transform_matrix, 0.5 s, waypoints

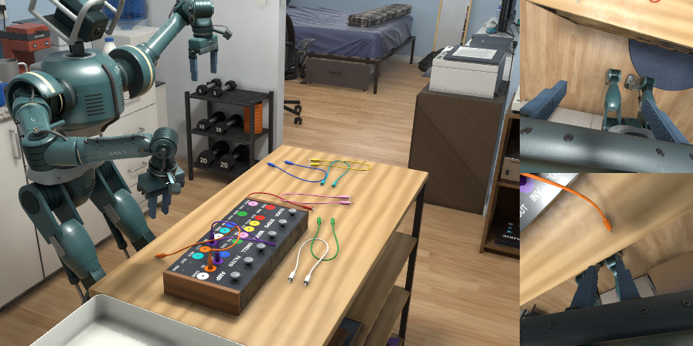R 518 -288 933, -23 9 -97, -36 -93 0, 27. L 331 252 1152, 0 0 -100, 0 -100 0, 110. Base. Camera 1331 -1335 1621, -41 82 -41, 89 45 1
right matrix: 0.904 -0.361 -0.227 0.518 -0.350 -0.933 0.087 -0.288 -0.244 0.001 -0.970 0.933; gripper: 0.027
left matrix: 1.000 0.001 0.001 0.331 0.001 -1.000 0.000 0.252 0.001 0.000 -1.000 1.152; gripper: 0.110
base: 0.000 0.000 0.000

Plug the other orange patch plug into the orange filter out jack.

right matrix: 0.943 -0.231 -0.241 0.548 -0.224 -0.973 0.058 -0.311 -0.248 -0.001 -0.969 0.853
left matrix: 1.000 0.001 0.001 0.331 0.001 -1.000 0.000 0.251 0.001 0.000 -1.000 1.152
